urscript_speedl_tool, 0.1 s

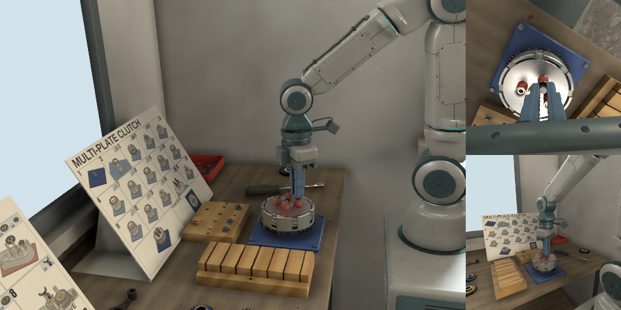R 124 472 992, 0 100 0, 32 -1 -95, 9. Base. Camera 1402, -2 35 94, 100 6 0

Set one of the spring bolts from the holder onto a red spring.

speedl(in_tool([0.000, 0.000, 0.000, 0.00, 0.00, 0.00]), a=5)
rq_move(211)
set_base([0.000, 0.000, 0.00])
